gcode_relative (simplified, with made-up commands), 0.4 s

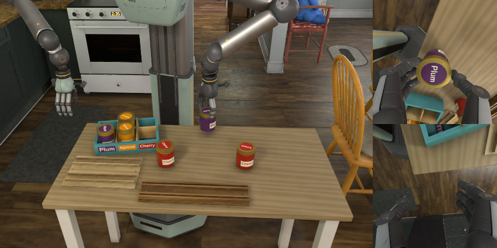R 396 -267 938, 1 0 -100, 97 25 1, 91, tips 0 -55 145, 23 54 146, 0 53 147, -23 54 147. L 202 309 920, -4 -3 -100, 78 62 -4, 64, tips 0 40 144, 23 -35 146, 0 -42 147, -23 -36 147. Base. Camera 1441 691 1703, -78 -31 -55, -36 93 -2

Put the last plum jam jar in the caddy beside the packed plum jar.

T1 G91 G1 X0.0 Y0.0 Z0.0 A0.0 B0.0 C0.0 S91.6
T2 G91 G1 X-0.2 Y-0.3 Z5.7 A0.0 B0.0 C0.0 S49.3
